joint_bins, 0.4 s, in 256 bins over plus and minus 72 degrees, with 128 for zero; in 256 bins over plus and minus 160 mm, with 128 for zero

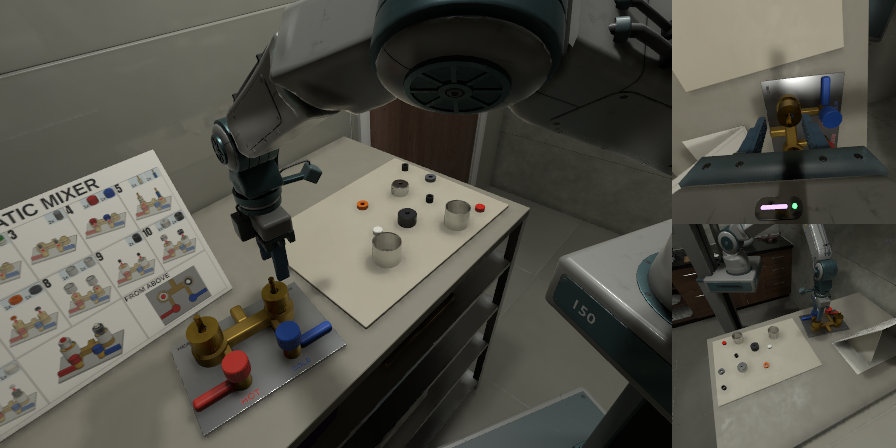R joints 7 60 -49 89 53 56 94, 521 -347 125, 1 0 -100, -24 97 0, 50. Torso joints 606. Base. Camera 542 142 571, -21 -76 -62, -94 32 -8

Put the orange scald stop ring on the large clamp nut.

146 125 135 132 123 121 85 98 128 128 128 128
